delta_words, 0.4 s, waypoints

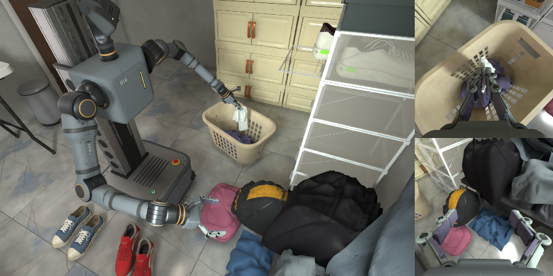R -5 788 405, 85 50 17, 17 5 -98, 106. L 152 984 1284, 61 79 2, 4 0 -100, 5. Camera 1348, -5 70 71, 100 7 0

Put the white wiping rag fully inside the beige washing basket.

R left 1 down 37 tipaway 0 L down 38 tipaway 0 close 5
